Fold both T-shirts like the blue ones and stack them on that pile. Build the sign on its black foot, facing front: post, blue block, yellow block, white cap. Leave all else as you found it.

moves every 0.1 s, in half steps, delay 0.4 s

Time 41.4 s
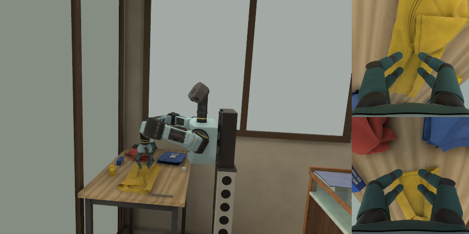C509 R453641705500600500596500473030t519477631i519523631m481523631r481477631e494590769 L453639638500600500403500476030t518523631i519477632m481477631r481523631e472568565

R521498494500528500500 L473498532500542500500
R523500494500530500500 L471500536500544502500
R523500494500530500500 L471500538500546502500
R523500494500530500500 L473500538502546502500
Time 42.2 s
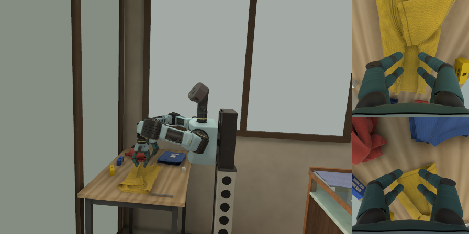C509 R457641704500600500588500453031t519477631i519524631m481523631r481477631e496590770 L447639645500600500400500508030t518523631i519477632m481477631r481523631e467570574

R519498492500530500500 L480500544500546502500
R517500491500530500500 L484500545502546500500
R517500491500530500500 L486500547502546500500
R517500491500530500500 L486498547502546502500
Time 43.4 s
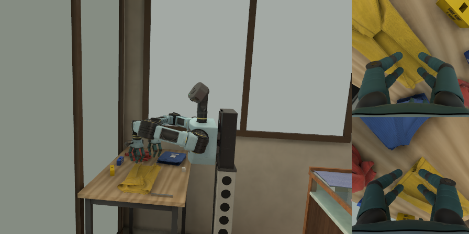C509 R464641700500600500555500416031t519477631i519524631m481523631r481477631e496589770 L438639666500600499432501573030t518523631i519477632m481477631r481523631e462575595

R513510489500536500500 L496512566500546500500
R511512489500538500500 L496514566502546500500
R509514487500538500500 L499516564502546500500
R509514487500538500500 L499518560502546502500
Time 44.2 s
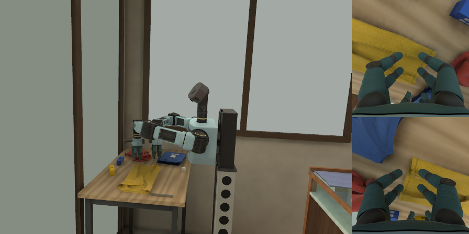C509 R467643698500600501518501402031t519477631i519524631m481523631r481477631e494590769 L436643686501600500475501597030t518523631i519477632m481477631r481523631e463581616

R503548488500524500500 L504550528500528502500
R501546490500516502500e494512496 L502548518500520500500
R501534494500510502500 L503534510502512500500
hold
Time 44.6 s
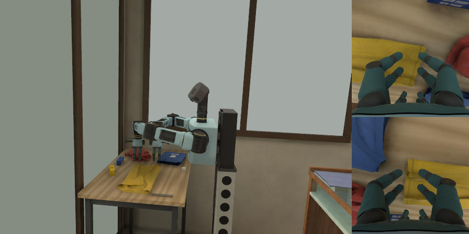C509 R468647696500600501499501400031t519477631i519524631m481523631r481477631e493592767 L436647695500600500498500600030t518523631i519477632m481477631r481523631e466586625

L502506500
hold
hold
hold
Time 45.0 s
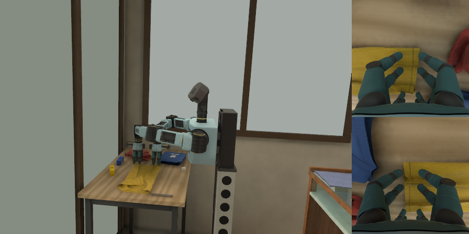C509 R468654695500600501490501400031t519477631i519524631m481523631r481477631e492594767 L436654698501600500509500600030t518523631i519477632m481477631r481523631e468589629

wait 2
R502506498 L502506498
R502516498 L502516498
R502526498 L502524498
R502526498 L502524498
R502522498 L502520496
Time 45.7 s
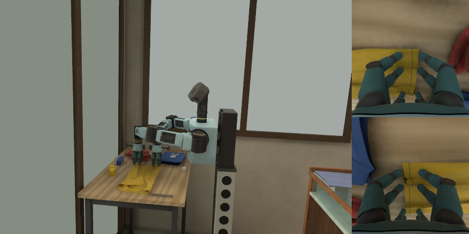C509 R468655695500600500490500401031t519477631i519524631m481523631r481477631e492594767 L436655698500600500510500600030t518523631i519477632m481477631r481523631e468590629

R502514498 L502514496
R502510498 L502510496
R502506498 L502508498
Rm500501501 Li500499499m500499500
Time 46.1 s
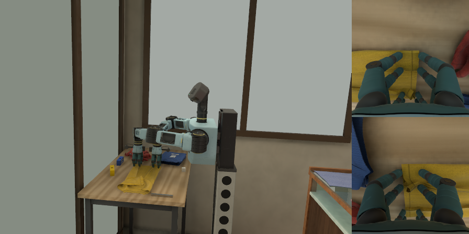C509 R468659695500600500490500401031t519477631i519524631m481523631r481477631e492596767 L436658698500600500510500600030t518523631i519477632m481477631r481523631e468591629

hold
Li500498500m500498501
hold
hold
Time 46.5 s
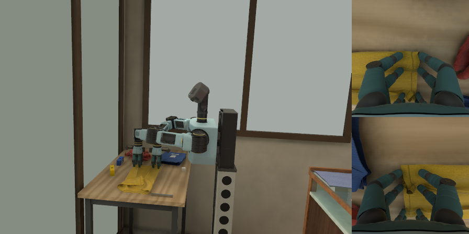C509 R468659695499600500490500401030t519477631i519523631m481523630r481477631e492596767 L436659698500600500510500600030t518523631i519478631m481478631r481523631e468592629

Rm500502501 Li500498501
R502504498t500505500i500496500m500497501r500505500 Lt500495500i500503501m500503501r500495500
R502504496 L500504496m500504501
Rt500505500i500496500m500496501r500505500 L501504494t500495500i500504500r500495500
R501504494t500505500i500496500m500496500r500505500 L501504494t500495500i500505500m500505500r500495500
Rt500505500i500496500m500496500r500505500 L501504494t500495500i500505500m500505500r500495500
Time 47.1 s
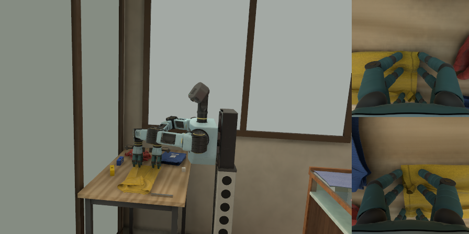C509 R468659695499600500490500401029t519478631i519523631m481523631r481478631e492596767 L436659698500600500510500599029t518522631i519477631m481478631r481522631e468592630

R501504494t500505500i500496500m500496500r500505500 L503504494t500495500i500505500m500505500r500495500
R501504494t500505500i500496500m500496500r500505500 L501504494t500495500i500505500m500505500r500495500
R501502494t500505500i500495500r500505500 L501504494t500495500i500505500r500495500
R503504494t500505500m500496501r500505500 L501504494t500495500i500505500m500504500r500495500
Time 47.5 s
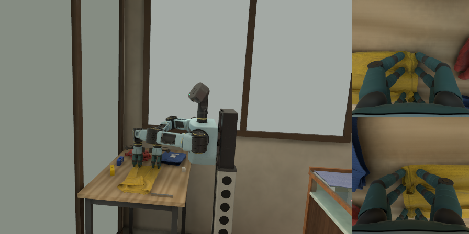C509 R468659694499600500490500401018t519484631i519519631m481519631r481484631e492596766 L436659697500600500510500600018t518516631i519482631m481482631r481517631e468592629

R503504494t500506500i500501500m500501501r500505500 L501504494t500495500i500505500m500504500r500495500
R501504494t500506500r500505500 L501502494t500495500i500505500m500499500r500494500
R501504494t500506500r500505500 L501504494t500495500i500505500r500494499
Rt500506500r500505500 L501504494t500494500i500505500r500493499
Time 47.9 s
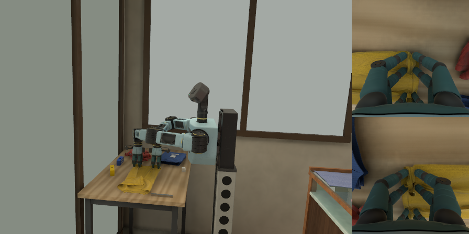C509 R468659693499600500490500401008t519490631i519514631m481516630r481489631e491596765 L435659696500600500510500600007t518510631i519487631m481486631r481512631e467592628

Rm500503501r500506500 Lt500494499i500501499r500493499
Rr500506499 Lt500498499
Rt500506497i500493498m500494499r500508496 Lt500496498i500503499
Rt500515491i500478491m500479491r500522487 Lt500488494i500517493m500513495r500486492
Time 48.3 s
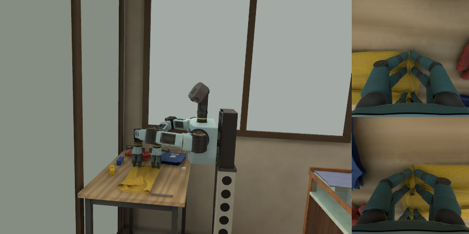C509 R468659692499600500490500401003t519497632i519516631m481515630r481493632e490597765 L435659696500600500510500600001t518506632i519489632m481485631r481508632e466591627

Rt500523484i500466480m500467481r500532475 Lt500479488i500530484m500527487r500473482
Rt500525482i500462476m500465477r500535471 Lt500473481i500539473m500536477r500464471
Rm500466478r500535472 Lt500473482r500465472
Lm500534478
hold
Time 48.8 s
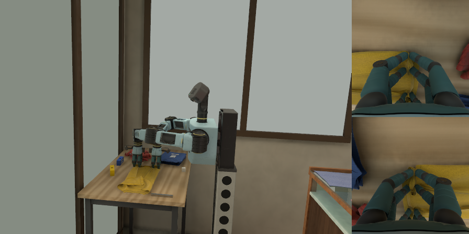C509 R468659692499600500490500401000t519500631i519516631m481513630r481496631e490597765 L435659696500600500510500600000t518504632i519489631m481486630r481504631e466591626

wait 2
R501490494 L501490494
R501478490500500498500 L501478488
R502460482 L502458480500500500500
R502444474 L502444474
R503436466 L503436466
R502436458 L501434460
R498440454 L498438452
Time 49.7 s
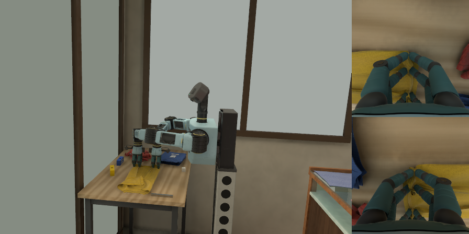C509 R468658692500600500490500401000t519500631i519516631m481513630r481497631e489596764 L435658695500600500510500600000t518504631i519489631m481487630r481504631e466590624

R496444448 L496442448
R495448443 L495448443
R495452439 L495452439
R495456435e463476445 L495458435
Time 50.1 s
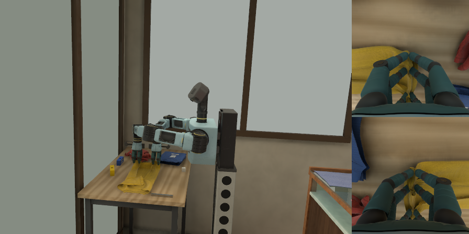C509 R468648687500600500490500401000t519500631i519516631m481513630r481497631e485592760 L435648690500600500510500599000t518504631i519489631m481487630r481504631e463584618

R496462433e465474443 L494462431
R494466429 L494466429
R494472427498500500500 L494470429
R494474427 L494474427
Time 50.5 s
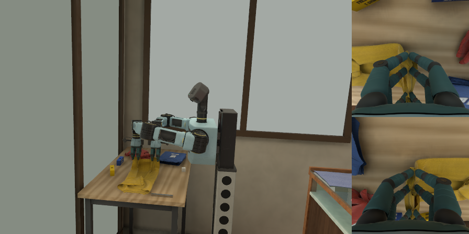C509 R467640678500600501490501401000t519500631i519516631m481513630r481497631e479589752 L434640682500600500510500600000t518504631i519489631m481487630r481504631e462580609

R494478427 L494478427
R494482431 L494482429
R495488435 L495486435
R497492446 L497490446
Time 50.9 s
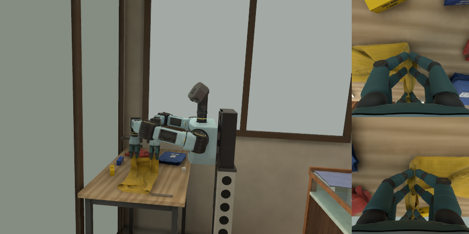C509 R466635668501600500490501401000t519500631i519516631m481513630r481497631e474586742 L433635671500600501510500599000t518504631i519489631m481487630r481504631e461577598

R498494458 L497494460
R498496474 L500496474
hold
hold
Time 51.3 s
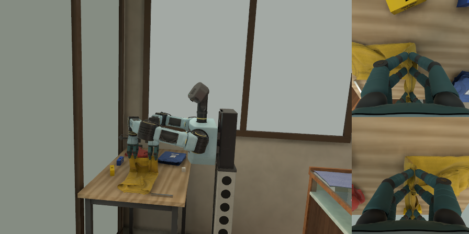C509 R465633657501600500490500401000t519500631i519516631m481513630r481497631e471584732 L432633660500600500510500599000t518504631i519489631m481487630r481504631e462576589

hold
L502500500
hold
hold
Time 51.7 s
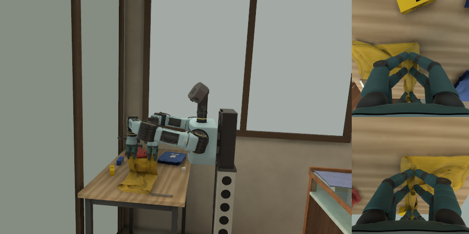C509 R464632653501600500490500401000t519500631i519516631m481513630r481497631e470584729 L432632656500600500510500599000t518504631i519489631m481487630r481504631e463576586

hold
R502500502
L502500502
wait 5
B500504501
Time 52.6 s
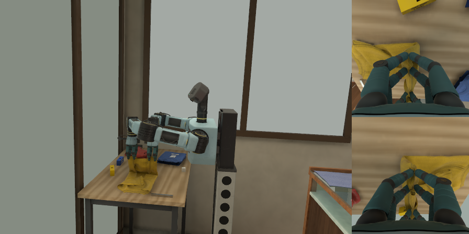C509 R464632653501600500490500401000t519500631i519516631m481513630r481497631e470584729 L432632656500600500510500599000t518504631i519489631m481487630r481504631e462576586

B500516504
B500530507
B499538508
B499533507
L502498498 B500518504
hold
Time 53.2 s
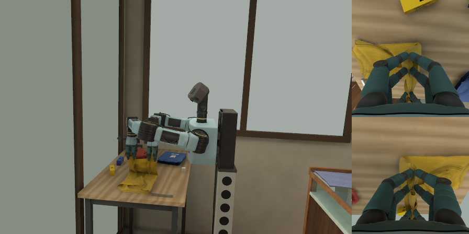C509 R464632648501600499491499400000t519500631i519516631m481513630r481497631e469584722 L431632651500600499509501600000t518504631i519489631m481487630r481504631e463576579

hold
hold
hold
hold
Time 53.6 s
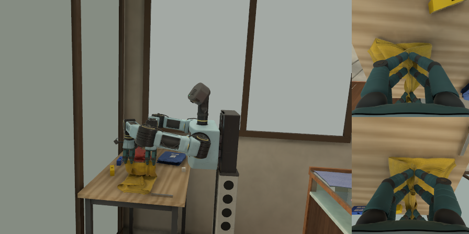C509 R464632634501600501492501400000t519500631i519516631m481513630r481497631e468584712 L431632637500600501508499600000t518504631i519489631m481487630r481504631e463576569

hold
hold
hold
hold
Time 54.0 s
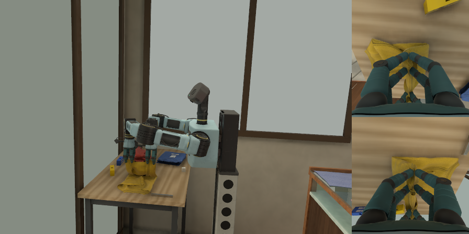C509 R464632636501600500492500400000t519500631i519516631m481513630r481497631e468584712 L431632639500600500508500600000t518504631i519489631m481487630r481504631e463576569

hold
R501502490 L501502490
R500504480 L500504480
R497510464 L499510466500502500500
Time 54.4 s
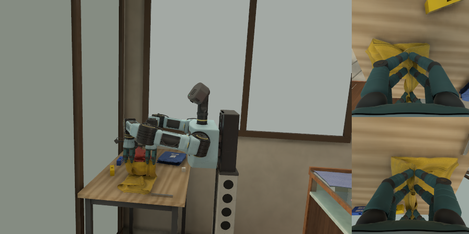C509 R463632636501600500492500400000t519500631i519516631m481513630r481497631e468584712 L431632639500600500508500600000t518504631i519489631m481487630r481504631e463576569

R496514453500502500500 L498514456
R495518445 L496518448
R495520443500502502500 L495520445500502500500
R495522443500502502500 L495522445
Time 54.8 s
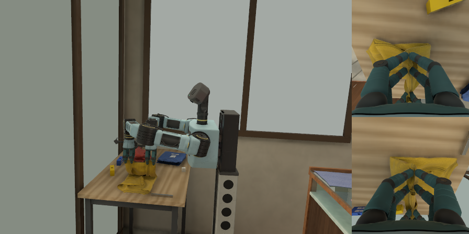C509 R463633634501600500492500400000t519500631i519516631m481513630r481497631e467584710 L431633637500600500508500600000t518504631i519489631m481487630r481504631e464576567

R495524445 L496524448498502500500
R495526445 L496526448498502500500
R494528447498502502500 L496528448
R496530448 L496530448
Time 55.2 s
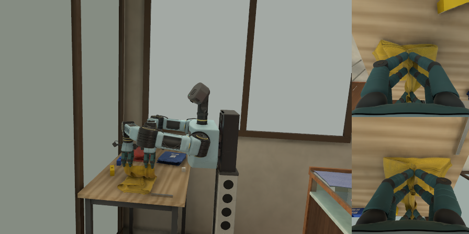C509 R462636625501600500491500400000t519500631i519516631m481513630r481497631e466586701 L430636628500600500509500600000t518504631i519489631m481487630r481504631e465578560

R496532449 L496532449
R496534451 L496534451
R498538454 L496536453
R498540456 L498540456
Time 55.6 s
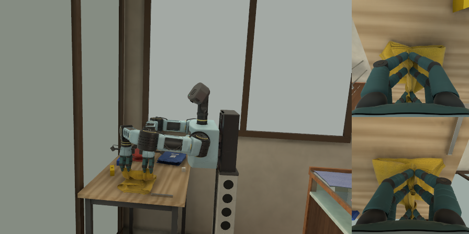C509 R461640617500600500490500400000t519500631i519516631m481513630r481497631e467588693 L429640620500600500510500600000t518504631i519489631m481487630r481504631e467580554

R498542458 L498542458
R499542464e509514463 L497542464
R499540470 L499540470
R498534478 L500534476
